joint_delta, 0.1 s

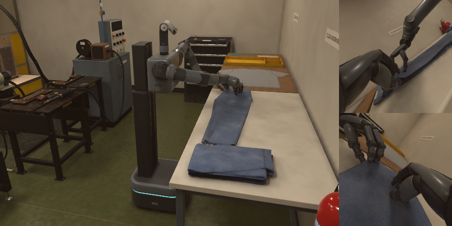R joints 81 -9 -80 46 94 -19 -15, 556 369 846, 10 37 -92, 23 89 38, 15, tips 17 31 123, 25 63 125, 6 63 124, -14 63 121. L joints 7 106 -69 109 63 62 11, 450 427 855, 64 -42 -64, -54 35 -77, 16, tips 17 -31 123, 25 -63 124, 6 -63 124, -14 -64 121. Torso joints 592. Base. Camera 600 -1950 1590, -24 90 -37, 97 25 -2

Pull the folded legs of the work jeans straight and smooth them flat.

R496495504492504498488506t499495501i500500500m500500500r500500500 L501500501499500499502505t500503500i500497500m500497500r500497500 B500500500
